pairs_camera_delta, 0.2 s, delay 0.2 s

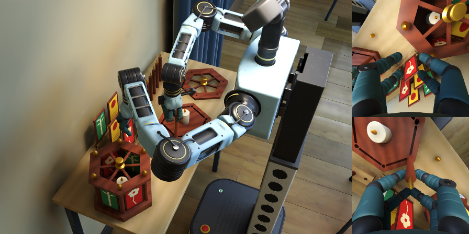R -16 2 1550, -2 69 73, 35 69 -64, 10, tips 19 -13 131, 19 14 131, -19 6 128, -19 -6 128. L -143 36 1388, -2 68 73, -93 25 -26, 27, tips 18 22 131, 19 -22 131, -19 -22 131, -19 22 131. Base. Camera 1285, 2 -68 -73

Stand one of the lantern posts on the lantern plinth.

R: position x=+0 y=+4 z=+3 grip=-10 thumb thumb_x=+0 thumb_y=+3 thumb_z=-1 index index_x=+0 index_y=-4 index_z=-2 middle middle_x=+0 middle_y=-2 middle_z=-1 ring ring_x=+0 ring_y=+2 ring_z=-1 | L: position x=+0 y=+0 z=+0 grip=+1 thumb thumb_x=+0 thumb_y=+0 thumb_z=+0 index index_x=+0 index_y=+0 index_z=+0 middle middle_x=+0 middle_y=+0 middle_z=+0 ring ring_x=+0 ring_y=+0 ring_z=+0 | base forward=+0 left=+0 turn_left=+0.0
